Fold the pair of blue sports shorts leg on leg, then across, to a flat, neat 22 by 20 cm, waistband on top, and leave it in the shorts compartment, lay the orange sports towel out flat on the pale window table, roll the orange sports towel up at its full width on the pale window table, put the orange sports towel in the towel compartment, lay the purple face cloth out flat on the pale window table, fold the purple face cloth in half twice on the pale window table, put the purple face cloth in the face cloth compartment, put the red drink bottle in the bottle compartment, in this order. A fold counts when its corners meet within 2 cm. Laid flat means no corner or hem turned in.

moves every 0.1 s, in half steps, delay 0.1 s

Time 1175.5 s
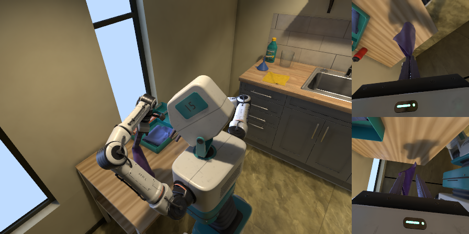C538 R480733489442547434575500434039e593694520 L436692437463593491524500403003e436635372

hold
hold
hold
hold
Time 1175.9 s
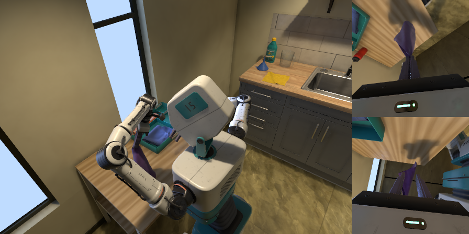C538 R480733489442547434575500434039e593694520 L436692437463593491524500403003e436635372

hold
hold
hold
hold
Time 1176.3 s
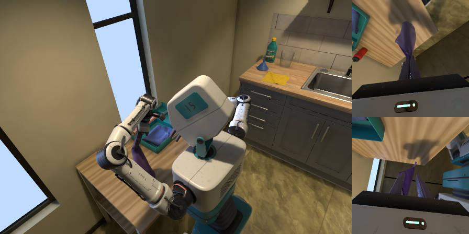C538 R480733489442547434575500434039e593694520 L436692437463593491524500403003e436635372

hold
hold
hold
hold
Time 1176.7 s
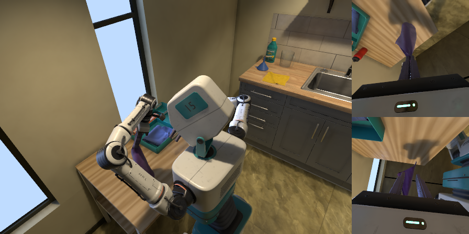C538 R480733489442547434575500434039e593694520 L436692437463593491524500403003e436635372

hold
hold
hold
hold
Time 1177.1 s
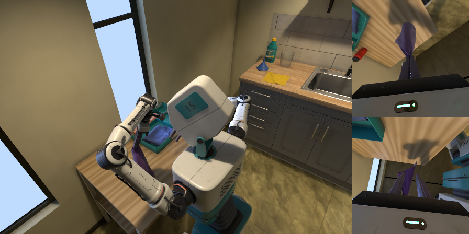C538 R480733489442547434575500434039e593694520 L436692437463593491524500403003e436635372

hold
hold
hold
hold
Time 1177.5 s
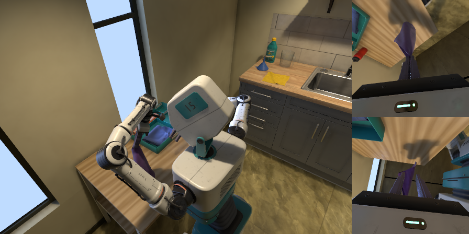C538 R480733489442547434575500434039e593694520 L436692437463593491524500403003e436635372

hold
hold
hold
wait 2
L490502510498494501500
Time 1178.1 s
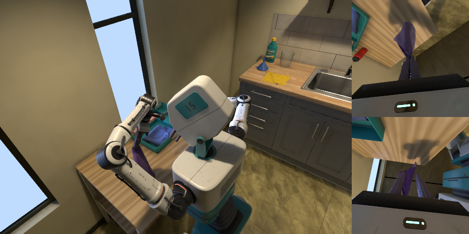C538 R480733489442547434575500434039e593694520 L436692437463593491524500403003e436635372

L477504519497488503500
L474508525499486506500
L474508523499486506500
L477508521499486504500e510502529
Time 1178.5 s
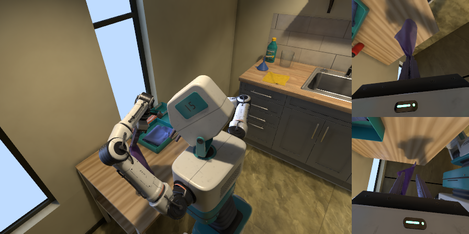C538 R480733489442547434575500434039e593694520 L432693441462592487532499405003e437636377

L477510521499486504500
L475512521499484506500
L474516523499482506500
L477518521497480505500
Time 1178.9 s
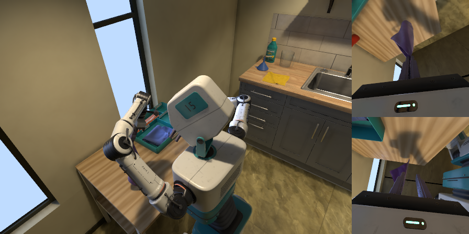C538 R480733489442547434575500434039e593694520 L427695445461590482542499409003e438637384

L479520518497482505500
L487520511499486506500
L496522501499488504500
L506524491500490500500
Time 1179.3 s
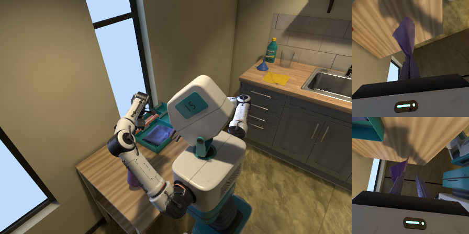C538 R480733489442547434575500434039e593694520 L422700449461588474554499416003e439641392

L514526483500492500500e498496491
L517526479500494500500e499494487
R500500500 L517524479500494500500
L517524481
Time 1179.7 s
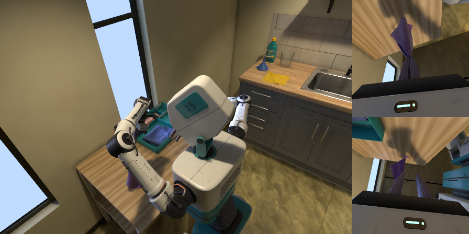C538 R480733489442547434575500434039e593694520 L425706446462588472559500419003e439640391

L515524481
L515522481500498498500
L515522481
L515524479500498500500
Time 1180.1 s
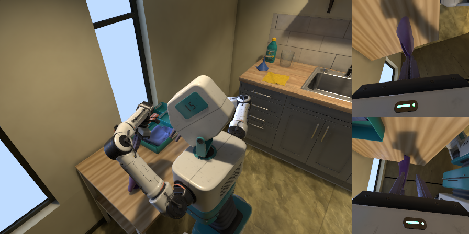C538 R480733489442547434575500434039e593694520 L429711441463588471560500420003e437641389

L517522479500496500500
L517520481e500496492
L515522481e502496492
L515522479500498500500
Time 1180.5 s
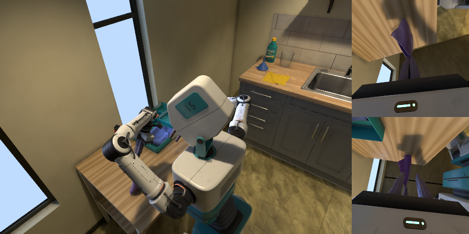C538 R480733489442547434575500434039e593694520 L432716437463588471561500421003e436640387

L515520479
L509512488
hold
hold
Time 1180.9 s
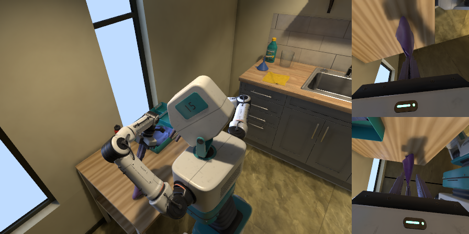C538 R480733489442547434575500434039e593694520 L435719434463588471562500421003e435640385

L500500500
hold
L500500500500498500500
hold
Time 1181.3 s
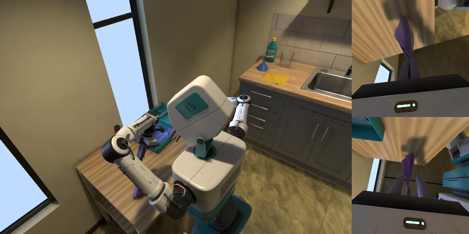C538 R480733489442547434575500434039e593694520 L435720434463588471562500422003e435640385

hold
hold
hold
hold
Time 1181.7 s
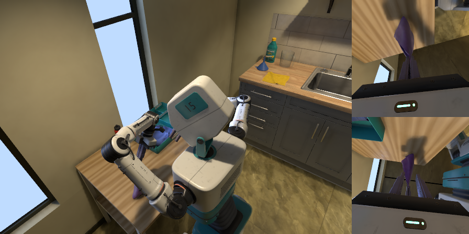C538 R480733489442547434575500434039e593694520 L435720434463588471562500422003e435640385

hold
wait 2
R499502498498502501500 L500492500500514500500
R497504497 L500484502500526500500
R497506495497500503500 L500480502500530500500
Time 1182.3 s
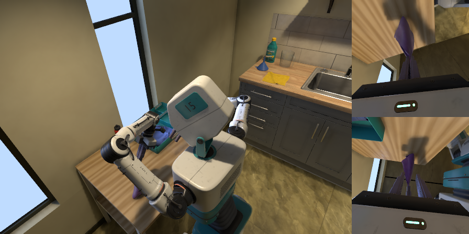C538 R480733488441546434574500433039e593694520 L434718434461588473557500418003e435640384

R497508495 L498482501500530500500
R497508497497500503500 L498482501498530500500e497492477
R495506495495500503500 L498484501498530500500e497492477
R495506495495500503500 L500484502500532500500e494496474
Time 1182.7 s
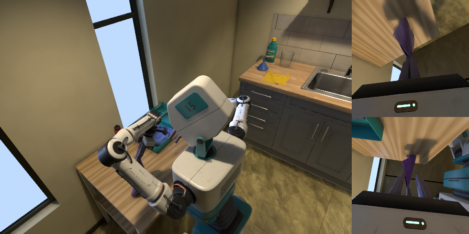C538 R479735487440543433575500433039e593695520 L434714434456588482536499407003e434639379

R495508495 L500486502500532500500e492498472
R495506495497500503500 L500488502500530500500
R495508495497500503500 L498488501500530500500
R493508494497500503500 L498488501500530498500
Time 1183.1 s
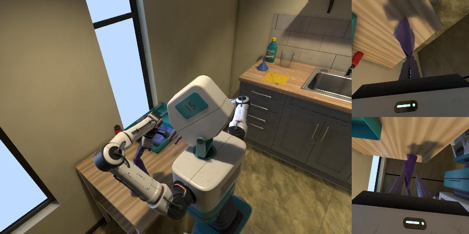C538 R478736486439540431575500433039e592696520 L434711434453588493513499401003e433638374

R493508494 L498490501500530498500
R493508494498500501500 L500492500498530500500
R493510494495500503500 L500490502500530500500
R491510494 L498490501500530498500e489506467
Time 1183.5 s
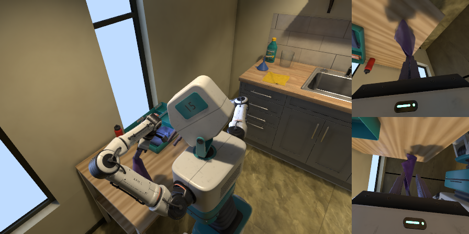C538 R476738485438537430575500434039e591697521 L434709435454588504490499401003e429640367

R492510492498500501500 L498492500499530498500
R492510492497500503500 L500492500499532498500
R492512492497502503500 L500492502500532500500
R490512491497500503500 L498492501500530500500
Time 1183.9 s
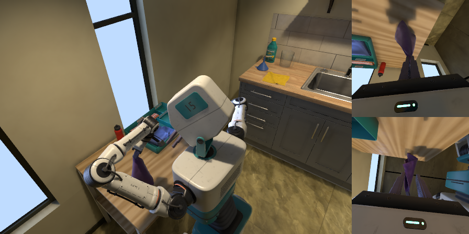C538 R474741483437534430575500433039e589699522 L433707435457589515466499406003e426642360

R490510491497500503500e485502505 L500494502500530498500
R490510491 L500494502500530498500
R490510491498500501500 L498494501499530498500
R490510491495500503500 L498494501499530498500
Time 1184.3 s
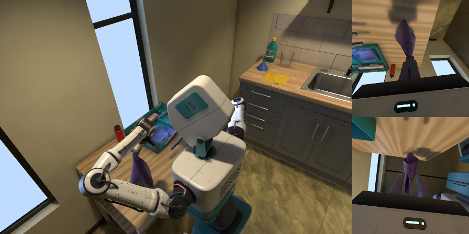C538 R472743481437531429575500433039e587699522 L433706435462590524445499416003e423647354

R489510493 L498496501500530500500
R492510492498500501500 L500498500500530500500e492516473
R492510490497500503497 L500496500498530500500
R490510491 L500496502498532500500
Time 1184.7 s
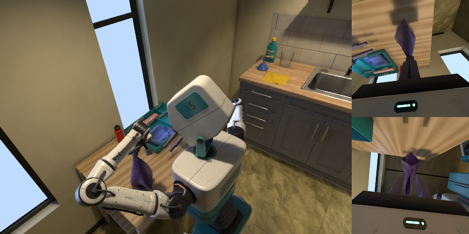C538 R470745479436528428575500434039e584701523 L433705435470590531427499431003e420651348

R488508491498500501500 L498498501499530498500
R490508491498500501496 L498498501500530498500
R490510491497500503500 L500496502500530500500
R490510490497500503500 L500498502498530500500
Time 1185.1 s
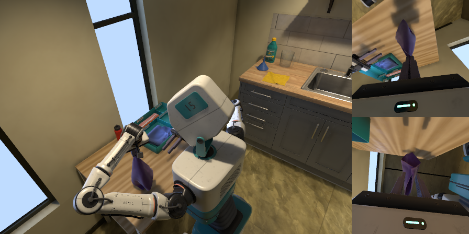C538 R467747477436526428575500434035e582703523 L432704436478590537413500450003e417656344

R490508490498502501497 L498498501498530500500
R488508491498502501500 L498498501498530500500e495516487
R488508489497500503500 L500498500498532500500
R488508489497500503500 L498498501500532500500
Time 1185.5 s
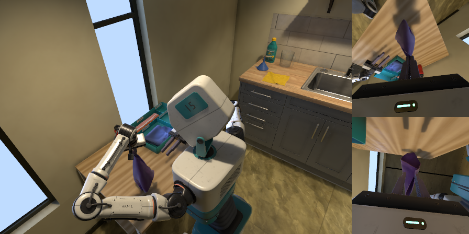C538 R465749475435523428574500433032e579706523 L432704436488591539404499472003e416660341

R490508491498500501500 L498500501500528498500
R495506495 L500500500500516500500
R498502500500500500497 L500500500500506500500
R500500500500500500497 L502500500
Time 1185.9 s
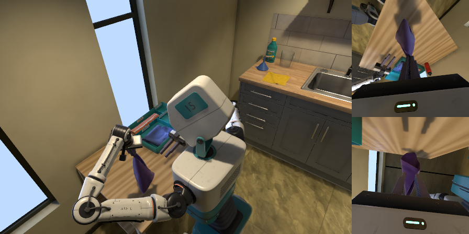C538 R463751473435521427575500433032e577708524 L432704436495591541401499488003e415664340

hold
R500500500500500500497
hold
hold
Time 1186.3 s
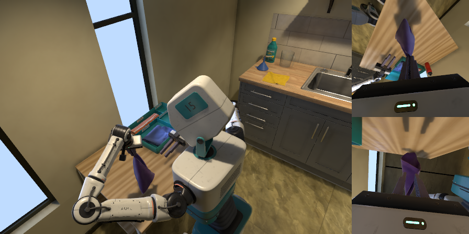C538 R463751473435521427575500433029e577708524 L432704436495591541401500488003e414664340

hold
hold
hold
hold
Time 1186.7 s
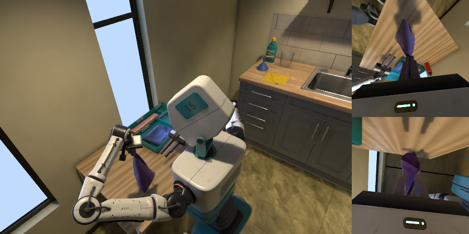C538 R463751474435521427575500433029e577708524 L432704436495591541401500488003e414664340

hold
hold
hold
hold
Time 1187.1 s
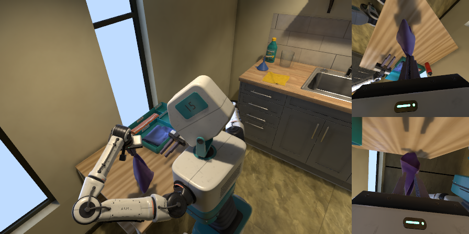C538 R463751474435521427575500433029e577708524 L432704436495591541401500488003e414664340

hold
R492500480498492501500
R483502457497486503497
R479502450497484503500
R480502452495484503500
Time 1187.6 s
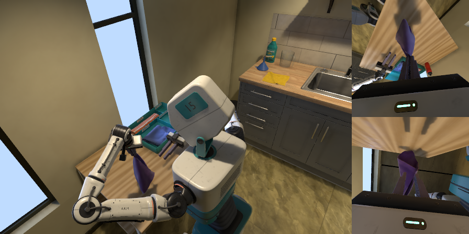C538 R461751467440519422579500439029e572710524 L432704436495591541401500488003e415664340

R480500452495484503500
R478502452497486503500
R478502452497488503500
R478502454498492501500
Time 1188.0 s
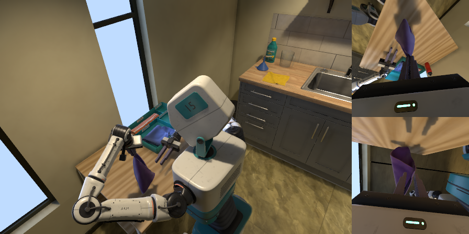C538 R456751457449515415586500449026e561714524 L432704436495591541401500488003e414664340

R478502454498494500500
R479502456500494500500
R487500475500496500500
R496500493
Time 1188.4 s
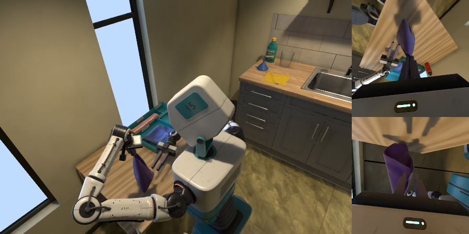C538 R452752447454514412589500454026e552717522 L432704436495591541401500488003e414664340

hold
hold
hold
hold
hold
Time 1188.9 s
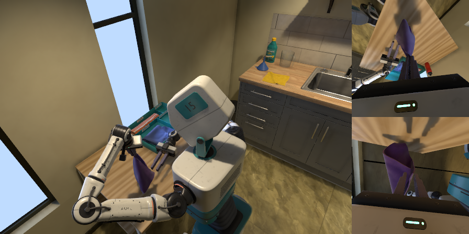C538 R451752447454514412588500453026e551717522 L432704436495591541401500488003e414664340

hold
hold
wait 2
R504500491
R506502481
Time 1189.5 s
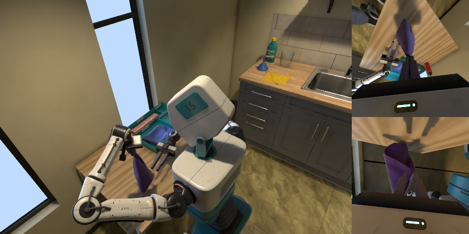C538 R451752447454514412588500453026e551717522 L432704436495591541401500488003e414664340

R505504477
R503504478
R499502479
R490502479
